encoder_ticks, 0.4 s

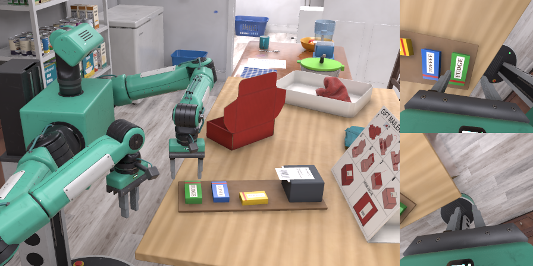R joints 113 89 -83 135 -68 110 -104, 330 -401 162, -1 0 -100, -44 -90 0, 28. L joints 104 6 -92 102 104 -87 14, 443 -99 97, -1 0 -100, -99 -14 1, 73. Torso joints 527. Base. Camera 584 -1359 838, -7 90 -42, 100 8 1
3329,3064,1105,3588,1277,3304,869,28,3235,2118,1000,3213,3233,1064,2203,73,527,0,0,2048

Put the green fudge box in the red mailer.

3329,3065,1105,3588,1277,3304,869,28,3216,2113,985,3215,3208,1081,2200,75,527,0,0,2048
